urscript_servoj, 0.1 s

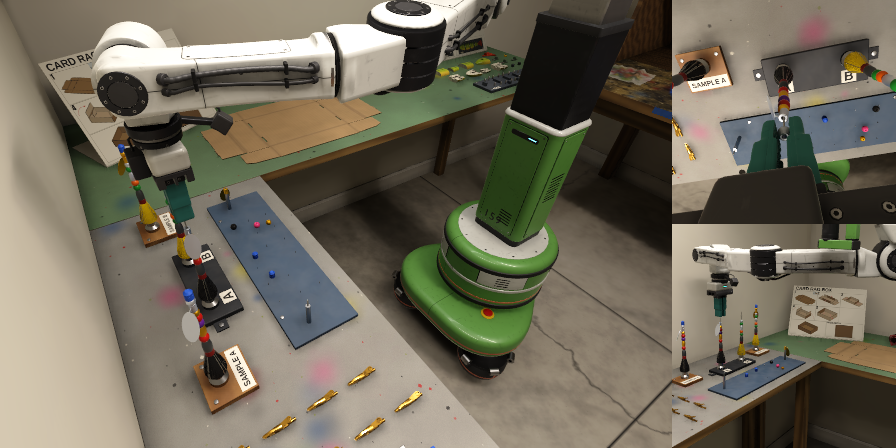R joints -33 86 86 51 -85 -91 -17, 967 42 1063, 0 0 -100, -1 -100 0, 11. Torso joints 508. Base. Camera 1029 573 1447, -42 -63 -65, -84 55 0
servoj([-0.5696, 1.5082, 1.5072, 0.8836, -1.4810, -1.5801, -0.3035])
rq_move(225)
set_torso([0.508])
set_base([0.000, 0.000, 0.0000])

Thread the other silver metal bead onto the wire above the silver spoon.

servoj([-0.5684, 1.4910, 1.5100, 0.8799, -1.4692, -1.5664, -0.3014])
rq_move(255)
set_base([0.000, 0.000, 0.0002])
